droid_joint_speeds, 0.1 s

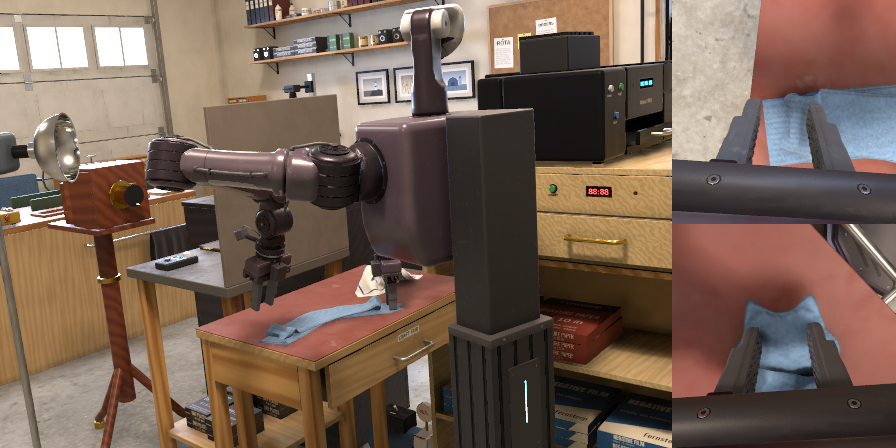R joints 90 35 -113 111 -68 -8 103, 396 -122 814, 0 0 -100, -88 47 0, 36. L joints 106 54 -119 127 -72 -20 0, 425 227 893, 29 10 -95, 33 -95 0, 36. Torso joints 711. Base. Camera -1012 896 1372, 83 -52 -19, -54 -84 -8

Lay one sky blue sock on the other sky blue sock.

[0.00, -0.01, 0.00, 0.01, 0.00, -0.01, 0.01, 0.77, 0.00, 0.00, 0.00, 0.00, 0.00, 0.00, 0.00, 0.67, -0.001, 0.000, 0.000, 0.00]
